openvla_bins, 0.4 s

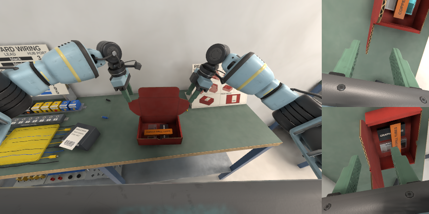R 142 -52 553, -33 69 64, 3 69 -72, 48. L -152 -53 555, 17 71 68, 2 69 -73, 47. Base. Head -1 45. Camera 588, 0 -71 -71

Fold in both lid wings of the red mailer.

124 120 139 128 128 128 110 130 123 134 128 128 128 110 128 128 128 128 128
